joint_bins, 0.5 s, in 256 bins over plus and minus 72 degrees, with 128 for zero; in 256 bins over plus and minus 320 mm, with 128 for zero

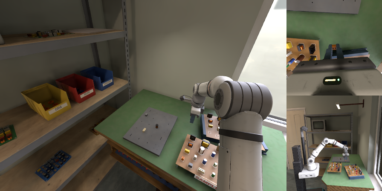R joints -5 36 85 0 59 99, 661 51 98, 0 1 -100, 100 -8 0, 13. Torso joints 407. Base. Camera 9 177 659, 81 25 -54, 30 -96 0

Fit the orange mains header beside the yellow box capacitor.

146 128 134 127 123 105 1 128 128 128 128
